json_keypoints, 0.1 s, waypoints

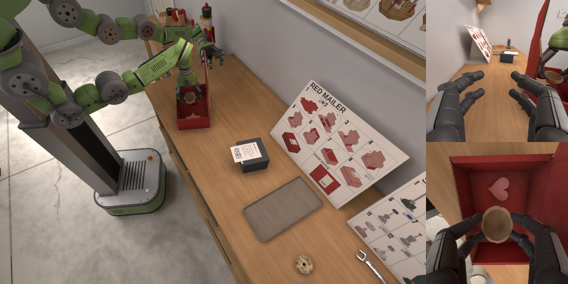R 522 52 95, 0 0 -100, 100 2 0, 46, tips 18 -31 146, 18 31 146, -18 30 146, -18 -29 146. L 666 242 141, 37 -92 -14, -93 -38 0, 46, tips 19 31 147, 18 -31 146, -18 -31 147, -18 31 146. Base. Camera 601 -758 870, 1 57 -82, 100 -8 -4
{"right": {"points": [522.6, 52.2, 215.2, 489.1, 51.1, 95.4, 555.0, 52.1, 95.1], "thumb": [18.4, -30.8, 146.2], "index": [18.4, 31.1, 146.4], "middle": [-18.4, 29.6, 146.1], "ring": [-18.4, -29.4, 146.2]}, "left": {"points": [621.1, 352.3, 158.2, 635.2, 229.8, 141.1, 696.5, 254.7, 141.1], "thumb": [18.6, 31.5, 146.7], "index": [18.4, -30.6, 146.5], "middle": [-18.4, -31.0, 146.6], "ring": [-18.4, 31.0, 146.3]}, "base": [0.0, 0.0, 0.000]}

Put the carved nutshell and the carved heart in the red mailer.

{"right": {"points": [522.0, 52.1, 194.8, 496.2, 51.9, 74.8, 548.0, 51.9, 74.8], "thumb": [18.5, -21.4, 144.3], "index": [18.4, 15.9, 143.3], "middle": [-17.4, 15.5, 142.2], "ring": [-17.4, -15.4, 143.3]}, "left": {"points": [621.2, 352.5, 158.0, 635.7, 230.2, 140.9, 696.2, 254.8, 140.9], "index": [18.4, -30.4, 146.4], "middle": [-18.4, -31.3, 146.5], "ring": [-18.4, 31.7, 146.2]}, "base": [-0.2, 0.6, 0.000]}
